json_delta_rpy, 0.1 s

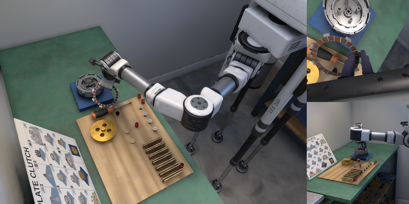R 698 -296 137, -7 -39 -92, -67 -67 33, 16. Base. Camera 932 410 933, -35 -52 -78, -87 49 7

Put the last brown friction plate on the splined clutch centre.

{"arm": {"position": {"x": 5.7, "y": -21.4, "z": -1.6}, "rotation": {"roll": 3.4, "pitch": -0.7, "yaw": -1.0}, "grip": 0.00}}
